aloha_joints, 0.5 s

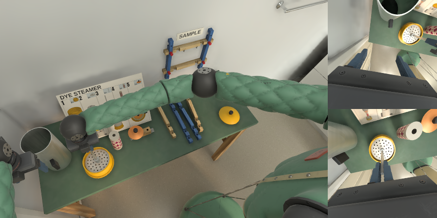R joints 68 -16 -88 63 -114 87 -87, 683 435 215, 1 1 -100, -23 -97 -1, 9. L joints 18 67 -14 103 69 -100 4, 667 633 313, 0 0 -100, -22 -97 0, 82. Torso joints 903. Base. Camera 279 400 1051, 39 -36 -85, -60 -80 6
[0.321, 1.169, -0.238, 1.790, 1.212, -1.743, 0.074, 0.75, 1.188, -0.278, -1.528, 1.104, -1.981, 1.520, -1.527, 0.08, 0.903, 0.000, 0.000, 0.000]

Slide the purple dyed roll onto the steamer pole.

[0.321, 1.169, -0.238, 1.790, 1.212, -1.743, 0.074, 0.75, 1.188, -0.279, -1.528, 1.102, -1.980, 1.521, -1.528, 0.43, 0.903, 0.000, 0.000, 0.000]
